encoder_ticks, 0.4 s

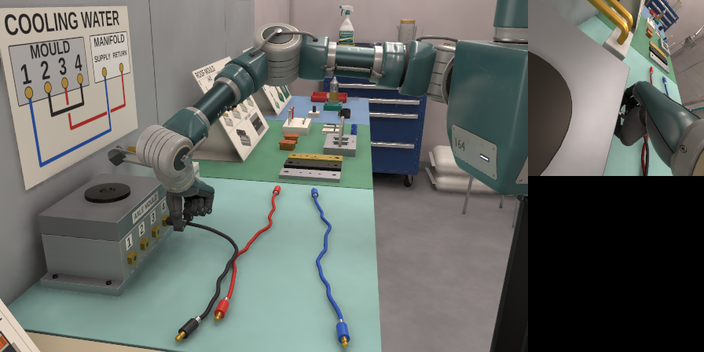R joints 97 17 -122 70 -87 99 -19, 583 -154 31, 3 -1 -100, -37 -93 0, 0, tips 16 38 105, 18 56 109, 6 45 63, -10 43 56, -22 42 51. Torso joints 626. Base. Camera 533 715 456, -12 -93 -34, -99 12 0
3151,2244,660,2846,1063,3173,1836,0,16,38,105,18,56,109,6,45,63,-10,43,56,-22,42,51,626,0,0,2048

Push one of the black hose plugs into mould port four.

3160,2257,661,2882,1060,3172,1857,0,19,50,99,21,43,100,6,44,64,-10,43,56,-22,42,51,626,1,0,2049
